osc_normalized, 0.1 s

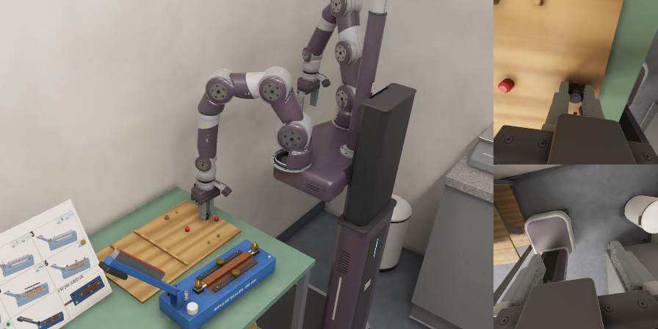R 304 -279 252, 0 0 -100, 0 -100 0, 94. L 312 316 27, -1 0 -100, -7 -100 0, 21. Base. Camera -689 1410 1127, 52 -68 -51, -78 -63 5

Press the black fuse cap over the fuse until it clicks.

[0.000, 0.000, 0.000, 0.000, 0.000, 0.000, -1.00, 0.000, 0.000, 0.000, 0.000, 0.000, 0.000, 0.99, 0.000, 0.000, 0.000]
